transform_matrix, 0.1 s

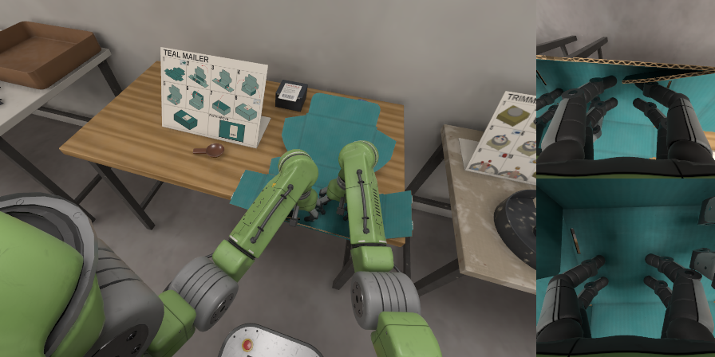R 551 -55 798, 1 1 -100, -1 100 1, 55, tips 18 -36 147, 18 35 147, -18 36 147, -18 -36 146. L 498 46 819, 17 -10 -98, -1 99 -10, 23, tips 18 19 146, 18 -20 147, -18 -20 146, -18 20 146. Base. Camera 99 23 1504, 57 19 -80, 31 -95 0
right matrix: -1.000 -0.008 0.006 0.551 -0.008 1.000 0.007 -0.055 -0.006 0.007 -1.000 0.798; gripper: 0.055; thumb: 0.018 -0.036 0.147; index: 0.018 0.035 0.147; middle: -0.018 0.036 0.147; ring: -0.018 -0.036 0.146
left matrix: -0.985 -0.007 0.174 0.498 -0.025 0.995 -0.099 0.046 -0.173 -0.102 -0.980 0.819; gripper: 0.023; thumb: 0.018 0.019 0.146; index: 0.018 -0.020 0.147; middle: -0.018 -0.020 0.146; ring: -0.018 0.020 0.146
base: 0.000 0.000 0.000

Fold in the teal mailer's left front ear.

right matrix: -1.000 -0.003 -0.005 0.548 -0.003 1.000 0.001 -0.056 0.005 0.001 -1.000 0.785; gripper: 0.060; index: 0.018 0.040 0.148; middle: -0.018 0.038 0.147; ring: -0.018 -0.039 0.148
left matrix: -0.985 -0.008 0.171 0.509 -0.026 0.995 -0.100 0.053 -0.169 -0.103 -0.980 0.823; gripper: 0.030; thumb: 0.018 0.023 0.146; index: 0.018 -0.024 0.147; middle: -0.018 -0.024 0.146; ring: -0.018 0.024 0.146
